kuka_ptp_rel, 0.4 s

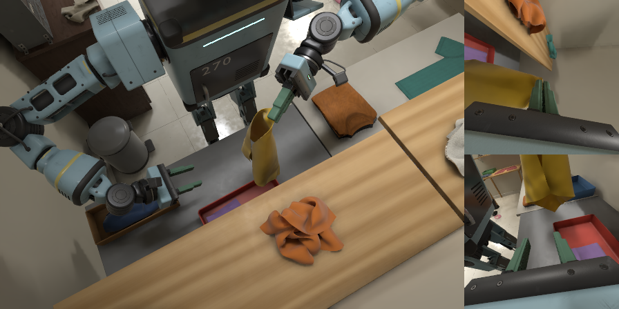R joints 34 86 -46 119 147 -51 -95, 312 -254 254, 1 91 -42, 100 -1 1, 45. L joints 130 41 -103 139 -148 31 -24, 361 -30 486, 45 -84 -30, -14 -40 91, 2. Torso joints 500. Base. Camera 610 -234 1045, -35 13 -93, 47 88 -6

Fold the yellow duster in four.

R: PTP_REL {A1 -0.05, A2 -0.07, A3 -0.06, A4 -0.07, A5 -0.05, A6 -0.02, A7 0.00}
L: PTP_REL {A1 0.63, A2 2.68, A3 -3.71, A4 -4.07, A5 9.43, A6 -17.98, A7 -14.03}
L: GRIP(3.5)
